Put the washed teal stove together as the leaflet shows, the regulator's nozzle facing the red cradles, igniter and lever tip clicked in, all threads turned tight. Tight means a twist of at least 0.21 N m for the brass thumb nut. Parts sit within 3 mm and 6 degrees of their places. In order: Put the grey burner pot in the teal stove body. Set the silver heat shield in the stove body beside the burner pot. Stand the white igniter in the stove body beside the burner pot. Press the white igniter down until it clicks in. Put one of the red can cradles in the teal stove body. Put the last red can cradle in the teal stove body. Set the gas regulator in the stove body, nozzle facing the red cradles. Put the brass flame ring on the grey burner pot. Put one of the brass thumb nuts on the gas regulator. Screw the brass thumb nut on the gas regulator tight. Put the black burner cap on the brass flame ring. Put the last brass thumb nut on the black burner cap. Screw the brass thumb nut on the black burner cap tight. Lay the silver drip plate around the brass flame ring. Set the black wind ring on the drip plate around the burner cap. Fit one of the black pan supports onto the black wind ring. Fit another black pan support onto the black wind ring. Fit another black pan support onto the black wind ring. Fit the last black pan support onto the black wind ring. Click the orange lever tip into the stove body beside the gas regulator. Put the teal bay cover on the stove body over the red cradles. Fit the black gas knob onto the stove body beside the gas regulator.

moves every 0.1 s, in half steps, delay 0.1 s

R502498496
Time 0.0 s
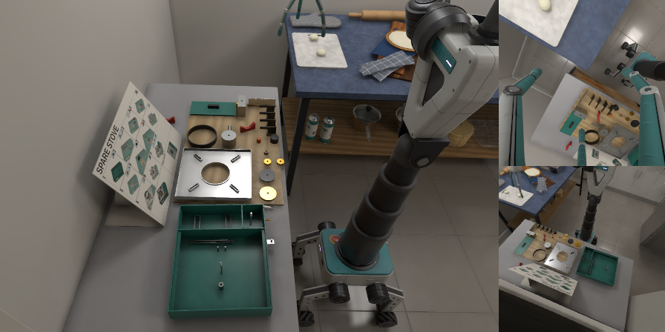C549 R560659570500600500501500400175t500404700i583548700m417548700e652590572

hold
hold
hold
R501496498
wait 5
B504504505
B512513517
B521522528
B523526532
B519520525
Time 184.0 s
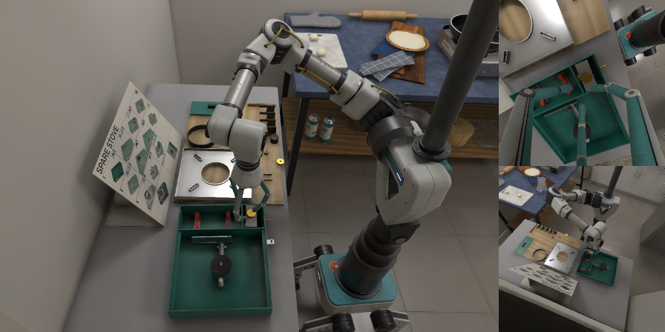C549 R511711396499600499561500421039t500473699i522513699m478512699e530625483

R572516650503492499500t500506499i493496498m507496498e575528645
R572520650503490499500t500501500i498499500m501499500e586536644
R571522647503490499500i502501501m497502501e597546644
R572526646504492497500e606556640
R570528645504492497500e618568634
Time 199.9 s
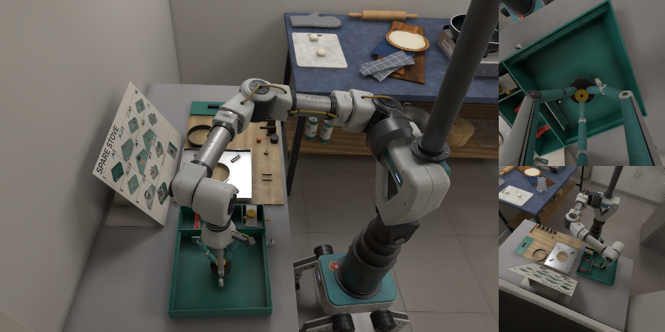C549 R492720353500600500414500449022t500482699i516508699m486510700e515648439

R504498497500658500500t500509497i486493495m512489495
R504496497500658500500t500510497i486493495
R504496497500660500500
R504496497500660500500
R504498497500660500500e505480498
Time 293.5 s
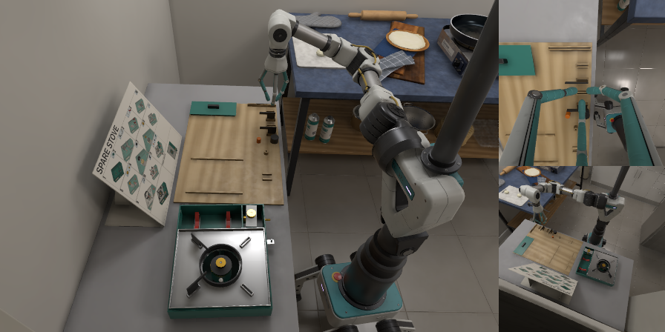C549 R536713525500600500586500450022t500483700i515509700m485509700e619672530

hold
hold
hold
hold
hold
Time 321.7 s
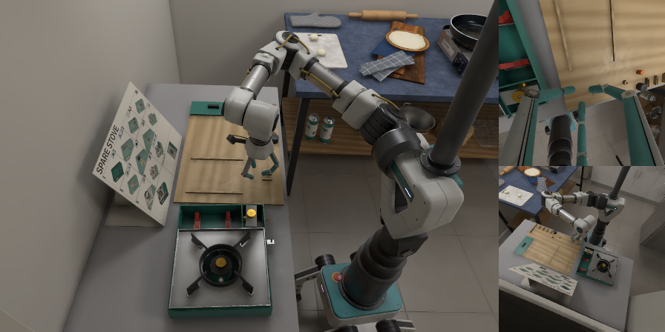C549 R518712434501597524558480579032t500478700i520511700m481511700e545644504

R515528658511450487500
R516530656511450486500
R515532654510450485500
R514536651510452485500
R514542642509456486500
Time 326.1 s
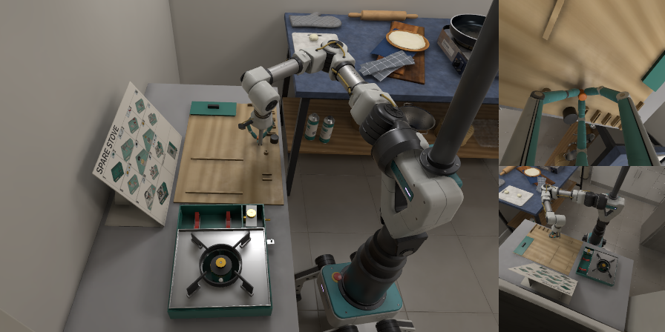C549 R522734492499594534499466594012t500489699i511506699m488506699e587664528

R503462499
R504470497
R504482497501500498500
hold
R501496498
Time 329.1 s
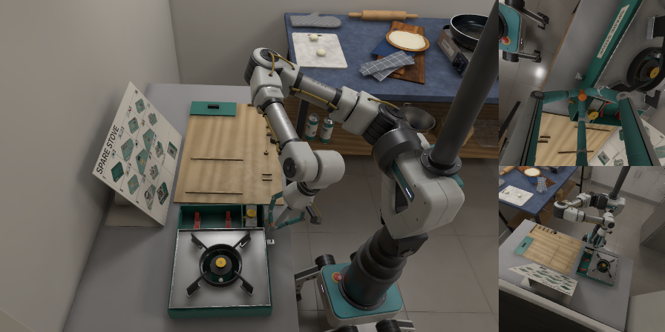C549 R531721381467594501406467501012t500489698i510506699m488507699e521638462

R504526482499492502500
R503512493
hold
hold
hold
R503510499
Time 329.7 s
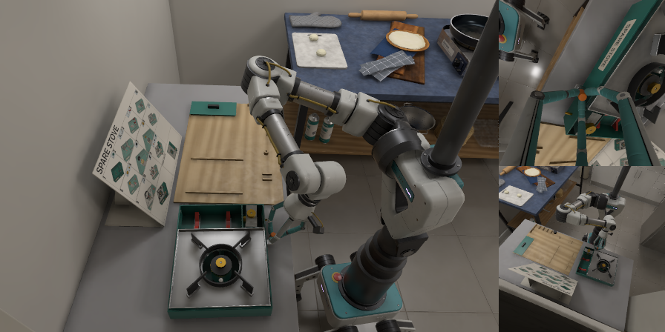C549 R531726377466594499406466496012t500489698i510506699m488507699e518641457

R504520497498498499500
R504520497
hold
hold
R503500499
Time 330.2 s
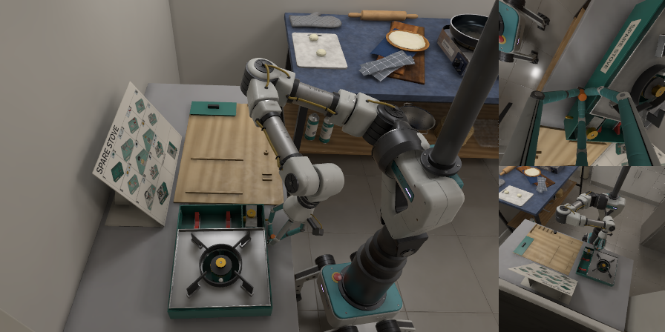C549 R531729377466594498406466495012t500489698i510507699m488507699e518643457

hold
hold
hold
hold
R503500499
hold
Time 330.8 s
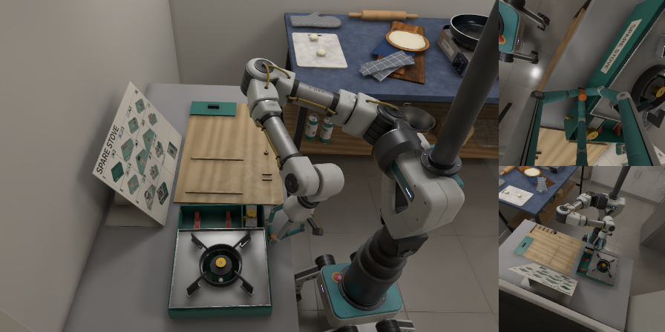C549 R531729377466594498406466495012t500489698i510507699m488507699e518643457

hold
R498506499e503498504
R498512499e502502501
R496518498e500510500
R498520499
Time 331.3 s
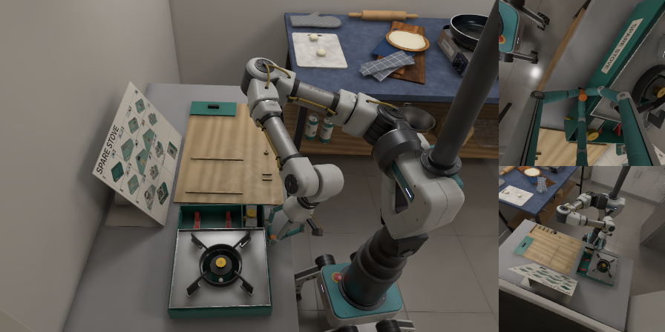C549 R531730377466594498406466495012t500489698i510507699m488507699e518643457

R498520499t499509497m519491492
R498522499
R498522499
R500516500
hold
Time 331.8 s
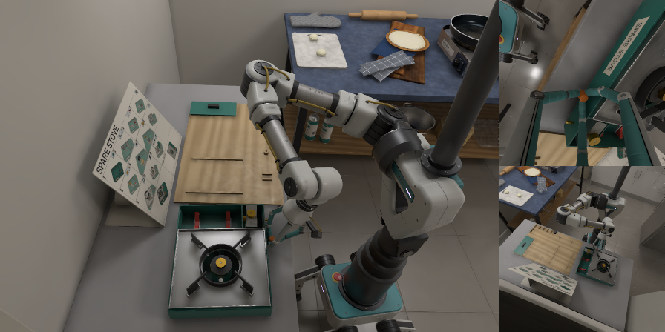C549 R531733377466594498406466495011t500491697i510508699m488509699e518645456

R498512499t499507499i483491494m519488492
R498502499
R498494499
R498494499
hold
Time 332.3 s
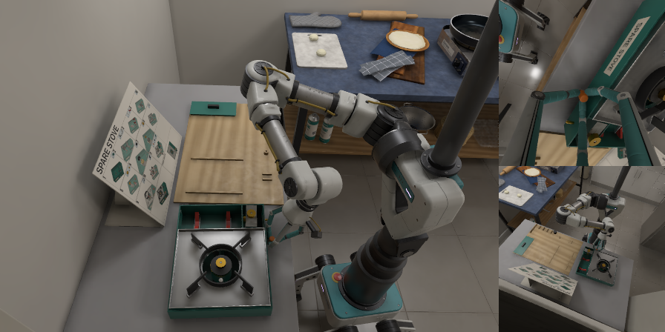C549 R531732377466594498406466495012t500489698i510507699m488508699e518645457

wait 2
Rt500505499i491497497m510494496
Rt500501500i500501500m500501500
Rt500499500i501501500m499501500
Rt500498500i501501500m499501500
Rt500498500i501501500m499501500
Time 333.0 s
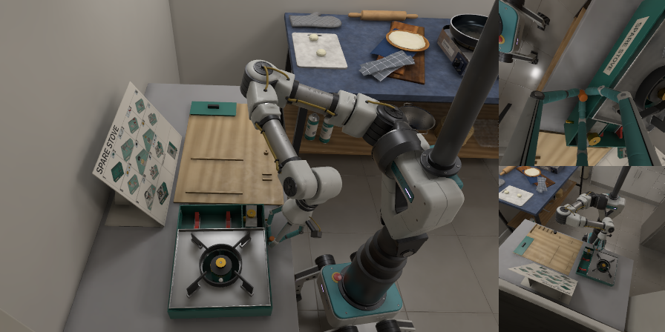C549 R531732377466594498406466495016t500487699i512507699m487509699e518644457

Rt500498500i502501500m498501500
Rt500497500i502501500
hold
Rt500498500i502501500
Rt500498500m499500500
hold
Ri501500500m499500500
Rt500499500
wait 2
R511472501
R518446509500502500500t500497500i503502500m497501500
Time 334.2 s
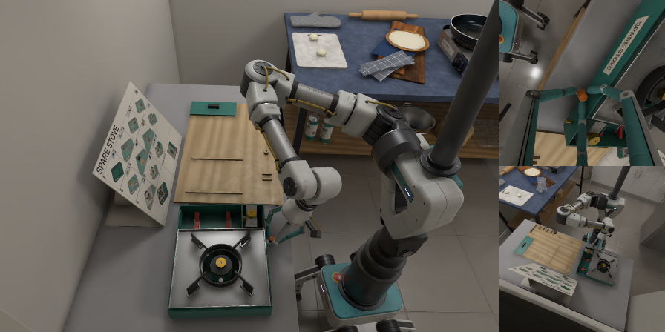C549 R530732377466594498406466495025t500481699i517509700m484510699e518644457

R509426542498508499500t500496500i504502500m496502500
R491424582495516496500
R472434619495522493500e574494678
R459448636493526492500e593514694
R454460642494526490500e609528688
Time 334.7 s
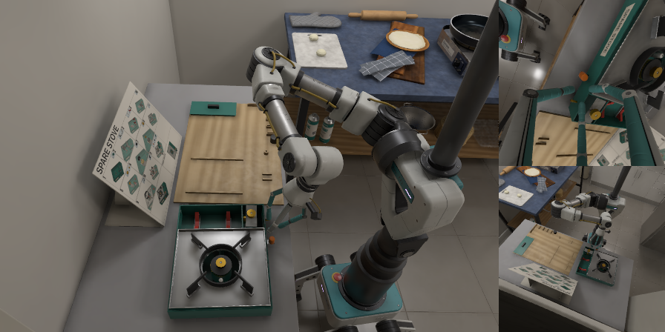C549 R530720388468595498405468502033t500477699i520511700m480512699e524640472

R449468644494528490500e621542673
R445474647494528490500e633546662
R444476648494528490500
R444480648495528491500
R443482646495528491500
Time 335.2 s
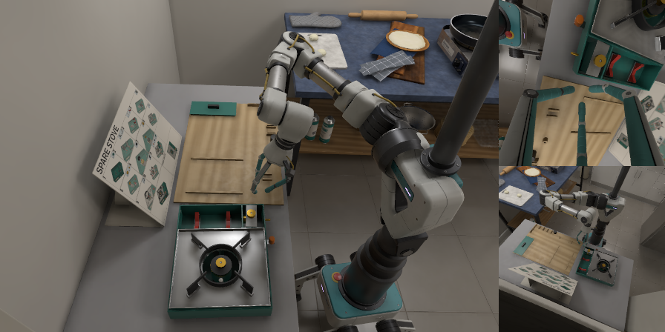C549 R518714420475597498406476524034t500477699i520511700m480512699e553649511

R442484643495528491500
R444486644495528491500
R442488648497528492500
R442490649497530492500
R440492649497530492500
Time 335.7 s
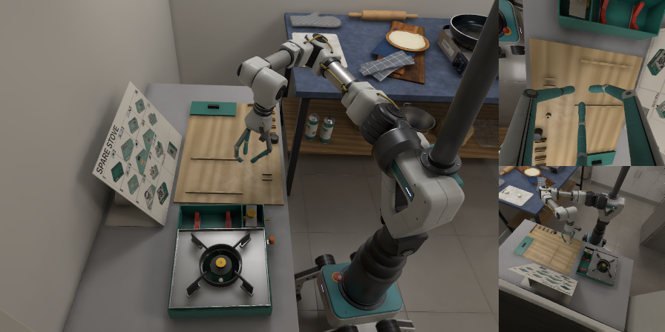C549 R507711450481598498411483542034t500477699i520511700m480512699e572657523

R440494649497530492500
R440496649497528492500
R441498647498528490500
R442500645500528491500
R442502643500528491500
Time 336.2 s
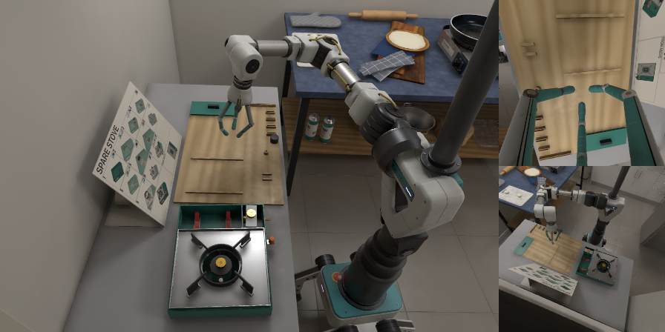C549 R495711480488599498420491560034t500477699i520511700m480512699e578659525

R442506643499528493500
R439508646499530493500e475490492
R441512647501530494500e462488486
R440516644502528492500e448482479
R441524640503528493500
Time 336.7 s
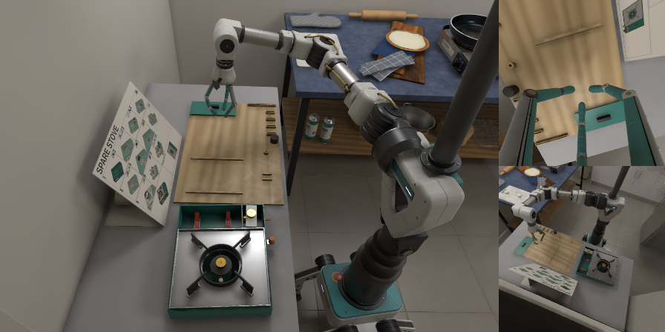C549 R484713507493600498432497573034t500477699i520511700m480512699e575658524

R443530637503526493500
R447540623503526495500
R455550607503522495500
R467556577504516497500
R478554550
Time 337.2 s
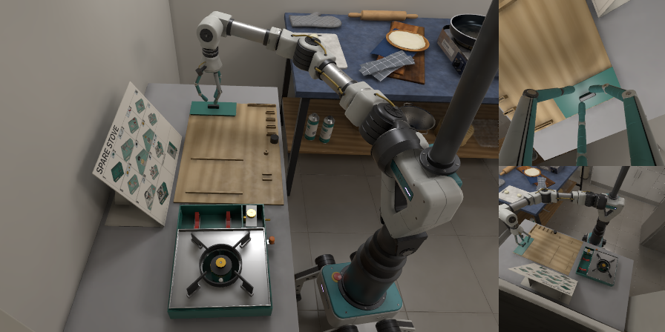C549 R473720534499600498446501584034t500477699i520511700m480512699e562657518

R491536524504504502500
hold
hold
hold
hold
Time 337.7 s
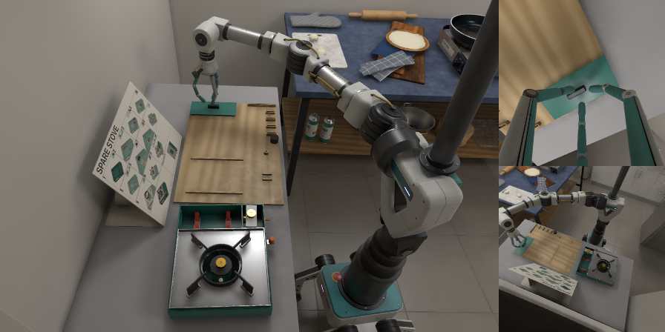C549 R470727541500600500450500587034t500477699i520511700m480512699e557658515

hold
hold
R504494495
hold
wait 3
R502514496
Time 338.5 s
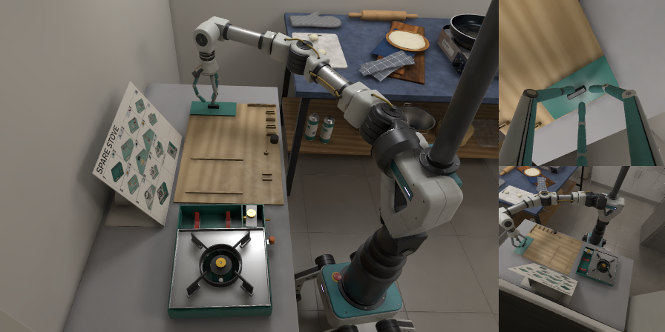C549 R470727541500600500450500587034t500477699i520511700m480512699e557658515

R502530496501502498500
R502542496
R502540496
R504526497500500500500
hold
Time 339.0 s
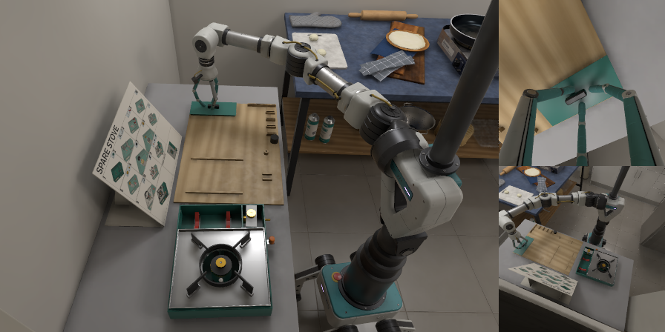C549 R470734540501600500451500587034t500477699i520511700m480512699e556660515

hold
Rt500502500i497499500m502499500
Rt500504500i496498500m504498500
Ri496498500m504498500
Rt500504500i496498500m504498500
Rt500504500i496498500m504498500
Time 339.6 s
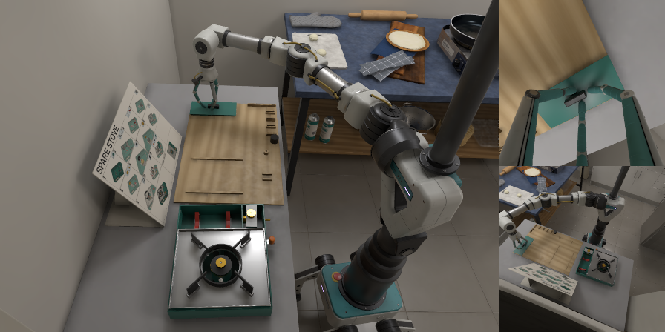C549 R470735540500600500450500587026t500480699i517510699m483510699e557661515

Rt500504500i496498500m504498500
Rt500504500i496498500m504497500
Rt500504500i496498500m504497500
Rt500504500i500499500m500499500
Rt500503499i494496498m506496498
Rt500508497i487493495m513492495
Rt500510496i484491494m515491494
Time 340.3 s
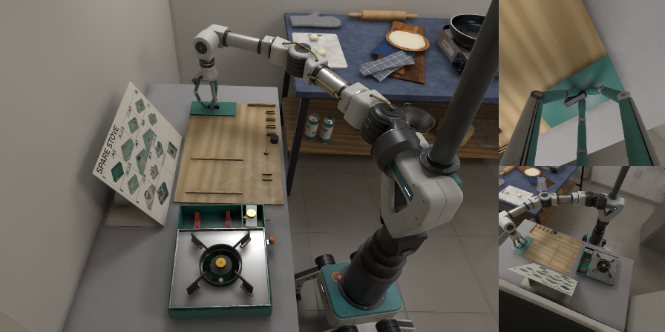C549 R470735540500600500450500587014t500487699i512507700m488507700e557661515

Rt500508497i490494496m511493495
R504492495t500508497i492496496m510492495
R504486495
R504474497i492496497
R504464497
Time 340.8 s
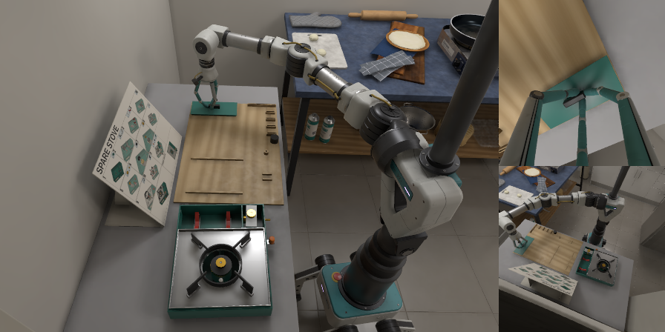C549 R470735540501600500450500587011t500487699i510505698m490507699e557661515

R504458497
R504458497t500509497i491495497m511490495
R504468497t500510496i490494496m512489494
Rt500512496i488494496m514488494
Ri488494495m515488493
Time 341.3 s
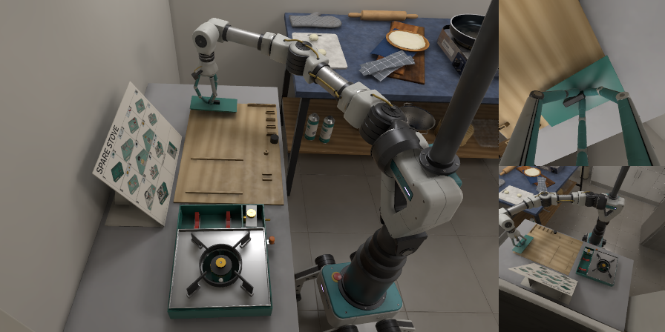C549 R470728540500600500450500587010t500487699i509505698m490507699e557659515

Rt500512496m515487493
hold
Ri489494496
R503486484
R504466464
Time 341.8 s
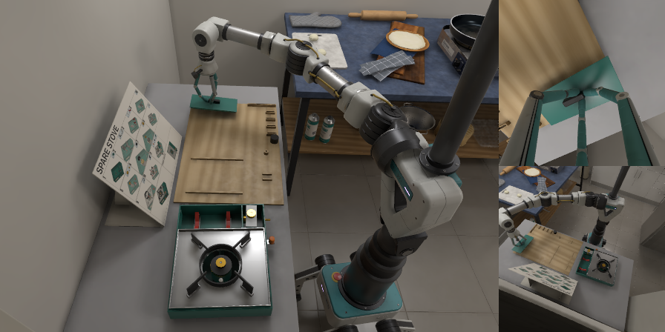C549 R470727541500600500450500587010t500488698i508505698m489506699e557658515

R507452435
R508446409500498500500
R509454389499498497500e508484502
R509460380i490494496m515486493
R509466376
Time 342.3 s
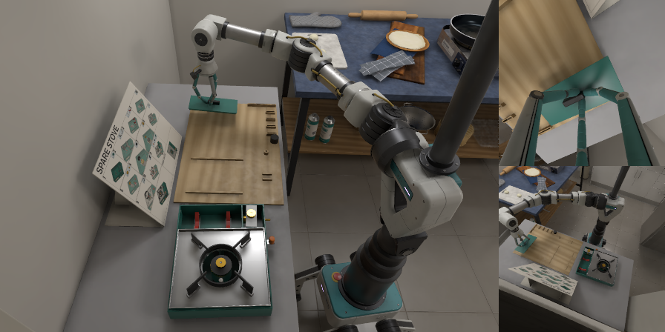C549 R470720528500600500450500587010t500488698i508505698m489506699e559656516

R510470374499500497500
R511474375499498497500
R511476375
R511478376499498497500
R509480376
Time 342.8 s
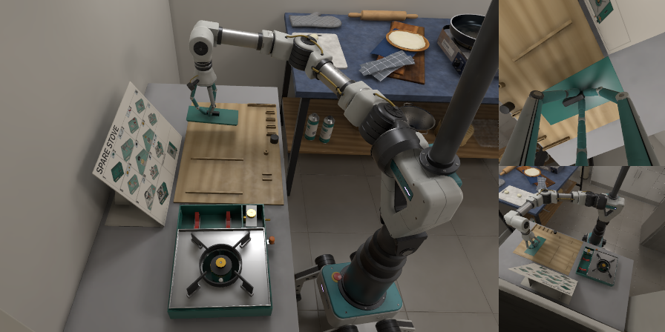C549 R472715501502600501449500586010t500488698i508505698m489506699e558654515

R509482376499500497500
R509484376499500497500i491495497m515486492
R509484376499498497500e463486471
R510484374
R510486374499498497500
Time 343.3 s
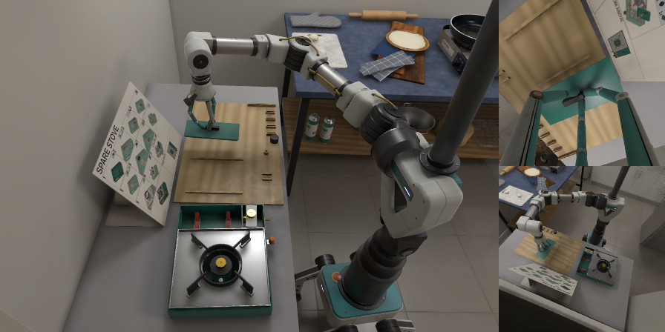C549 R473712476503600501449501586010t500488698i508505698m489506699e551652510

R510486374t499513495i492495497m516485492
R510490374
R508490373499500497500
R510490374t499512496i493495497m515486492
R509492376499498497500e454490449
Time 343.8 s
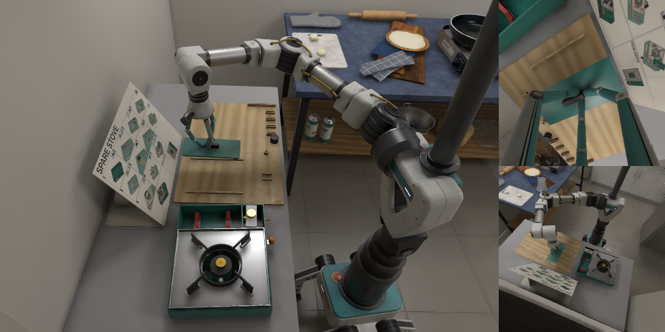C549 R474710451505600501448502585010t500488698i508505698m489506699e542650501

R510494378e452488444
R510496378e454488443
R509496376e450490434
R508500373498498499500t499513496i494496498m516485492
R509502371499498497500
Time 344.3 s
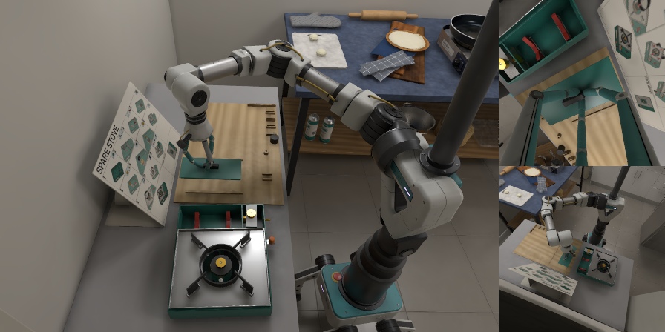C549 R476710427506600501447502585010t500487698i508505698m489506699e532647489

R510504372
R509510376
R509516380498500499500
R507522393
R508530415
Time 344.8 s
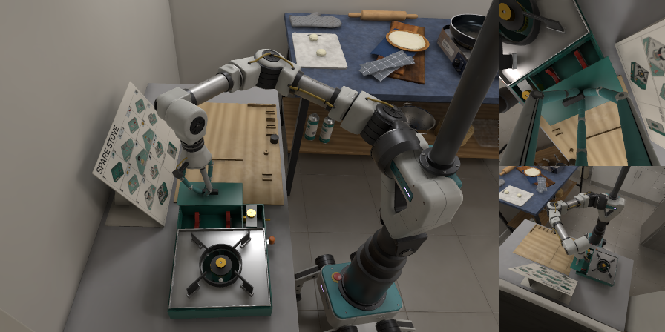C549 R477712402507600500447504585010t500487699i508505698m489506699e522648472

R507530444
R504520469
R504508487500498500500e496498489
Re498498495
R503496499
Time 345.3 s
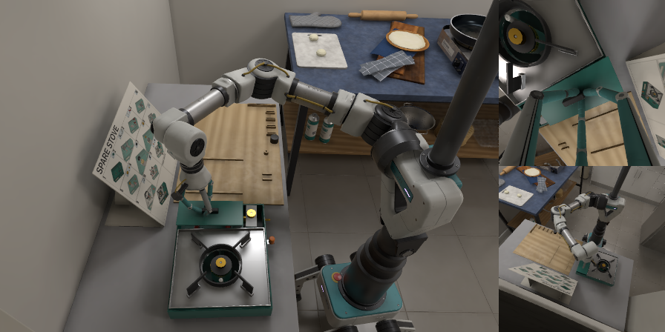C549 R478717392508600500446504584010t500487699i508505698m489506699e520649467

hold
hold
hold
hold
R502498501
hold
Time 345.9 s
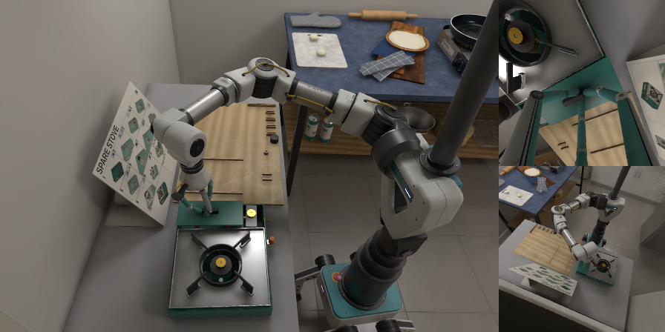C549 R477717392508600500446504584010t500487699i508505698m489506699e520649467

hold
Rt499513495i495496498
hold
hold
R505506498500502496500
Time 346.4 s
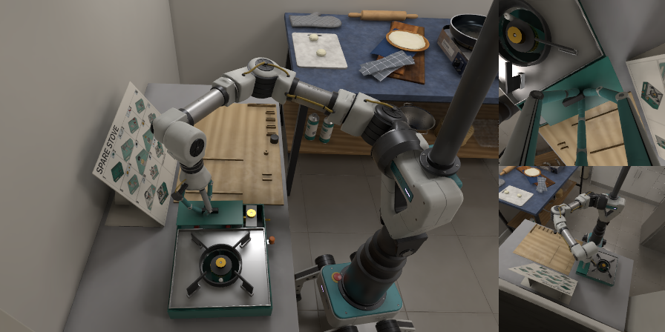C549 R477717393508600500446504584010t500487698i509505698m489506699e520649468

R507514499502502492500
R505518498500502491500
R504516497500500491500
R501510498
R499508502
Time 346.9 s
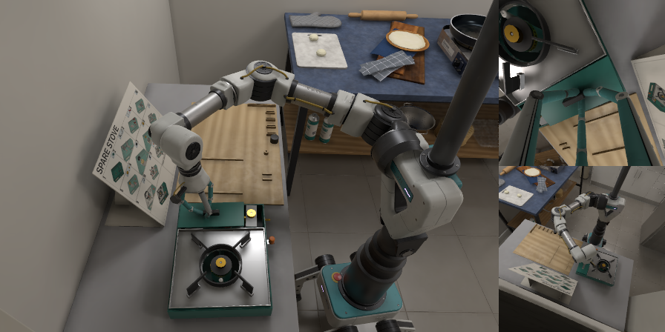C549 R478720393513599500447507585010t500487698i509505698m489506699e520651467

R496504500
R494502499
R496502498500500504500
R502504496501500507500
R505504498500500509500
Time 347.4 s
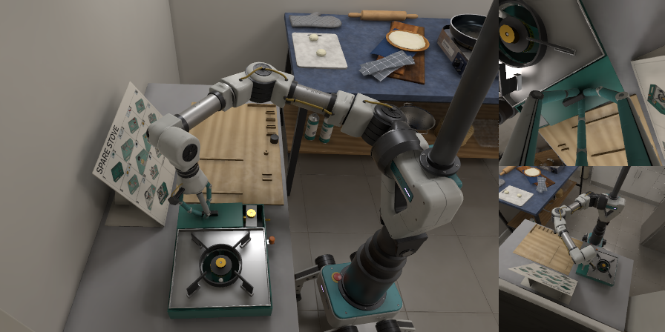C549 R477722393512599500447506584010t500487698i509504698m489506699e519652466

R508504497500500509500
hold
hold
hold
hold
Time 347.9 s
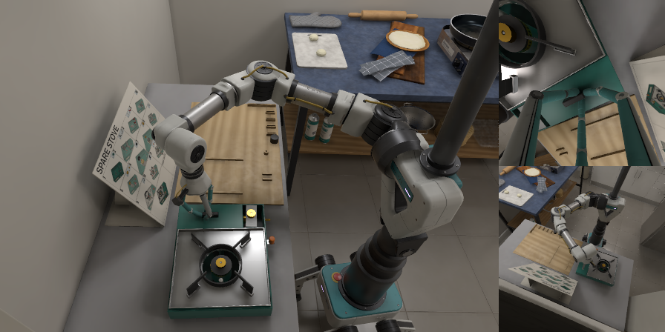C549 R477722393508600500447504584013t500485699i509505698m488507699e520651468

R503500499t500506498i498498499m508492496
Rt500501500i500500501m500500501
Rt500499500i501501500m499500500
Rt500499500i502501500m498501500
Rt500498500i502501500
Rt500498500i503502500m497501500
Rt500495500i508505501m494503500
Ri509506502m493504501
Ri510506503m494504501
Rt500500501i509506503m498501501
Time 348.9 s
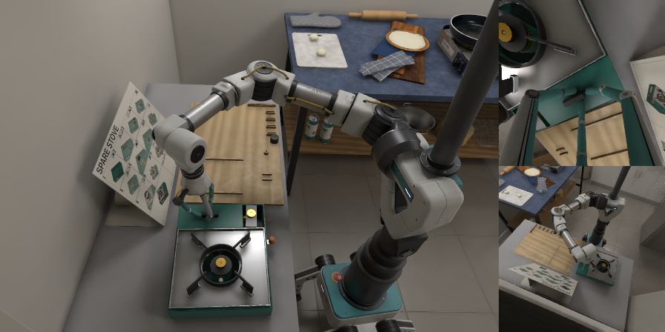C549 R478723393508600500447504584025t500480699i514508698m482510699e520652468

Ri509506503m501500500
Ri509506503m502499500
hold
Rt500499500i509505503
Ri509505503
Ri509505503
R500498500
R500480500
R500460500
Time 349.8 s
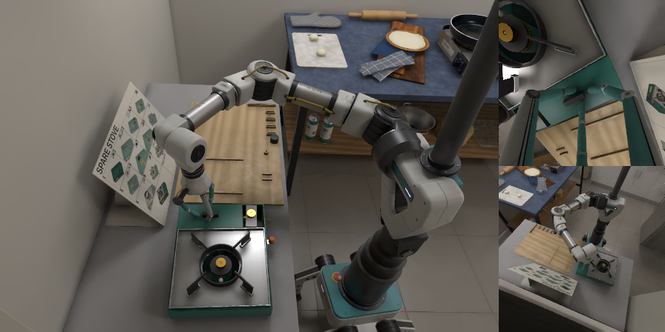C549 R478722393508600500447504584029t500479700i518511699m482510700e520651468

R501446498i505503502
R504442497i496498499
R504458497i493496498
hold
Ri497498499
